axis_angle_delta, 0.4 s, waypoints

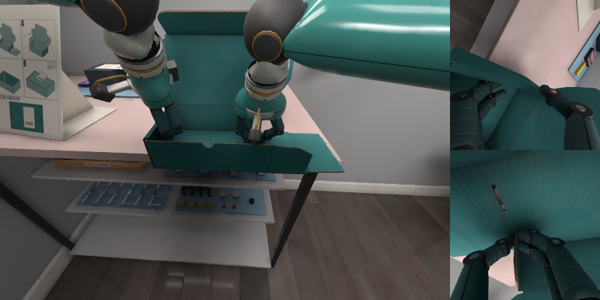R 536 -68 820, 42 -4 -91, 17 98 3, 0, tips 0 -21 144, 12 -6 142, -12 -5 144. L 537 132 876, 57 14 -81, 71 42 57, 55, tips 0 32 146, 12 -42 147, -12 -38 147. Base. Head 0 38. Camera 193 0 1046, 79 0 -62, 0 -100 0

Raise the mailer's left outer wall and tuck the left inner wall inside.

right position: -0.2 -0.4 -1.7; rotation: -0.18 0.97 0.14 0.7; thumb: 0.0 1.0 -0.3; index: 0.0 -0.4 0.0; middle: 0.0 -0.3 -0.1
left position: 0.0 0.5 -0.2; rotation: -0.58 0.00 0.81 8.6; gripper: 5.8; thumb: 0.0 0.6 0.0; index: 0.0 0.5 0.0; middle: 0.0 0.0 0.0
base: 0.0 0.0 0.0
